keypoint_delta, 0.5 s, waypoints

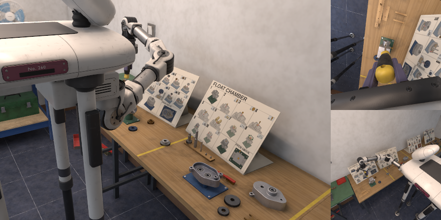R -171 465 1482, -2 99 -11, 43 11 90, 31. Base. Camera 753, 2 43 90, 100 -6 0

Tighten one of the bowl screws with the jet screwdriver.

R489500474499506537514496505 B500500500
